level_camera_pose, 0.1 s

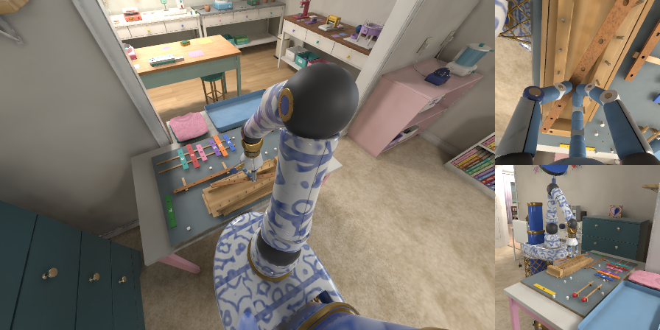R 17 621 411, 1 100 0, -20 0 98, 5, tips 0 -18 146, 6 3 146, -5 3 146. Base. Camera 720, 0 80 60, 100 0 0
R504655353501600500480500598005t500500500i500500500m500500500 B500500500

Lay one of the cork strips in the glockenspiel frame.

R503656348501600500457501590002t500512494i485491490m514492490
